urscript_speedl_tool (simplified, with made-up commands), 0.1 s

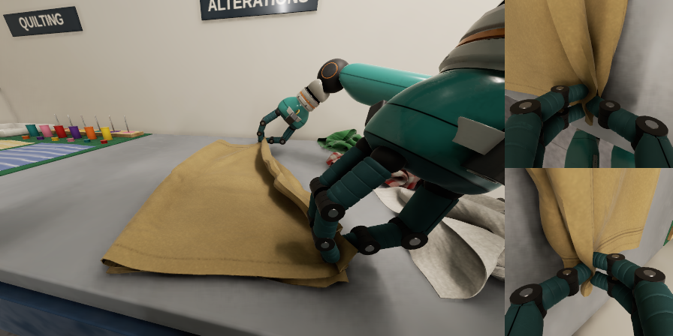R 38 120 518, -65 70 29, -71 -70 7, 0, tips 0 -6 143, 12 7 146, -12 8 146. L 83 129 121, -40 91 8, 91 40 -7, 0, tips 0 5 142, 12 -9 145, -12 -9 145. Base. Head -17 23. Camera 923, 0 39 92, 100 0 0

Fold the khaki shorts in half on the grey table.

right: speedl(in_tool([0.000, -0.004, -0.006, 0.00, 0.00, 0.00]), a=5)
right: rq_move(206)
right: set_thumb([0.000, -0.043, 0.003])
right: set_index([0.000, 0.041, 0.005])
right: set_middle([0.000, 0.036, 0.005])
left: speedl(in_tool([0.001, 0.011, 0.001, 0.04, 0.00, 0.00]), a=5)
left: rq_move(209)
left: set_thumb([0.000, 0.070, 0.020])
left: set_index([0.000, -0.055, 0.014])
left: set_middle([0.000, -0.051, 0.015])
set_base([0.000, 0.000, 0.00])
set_head([0.00, 0.00])
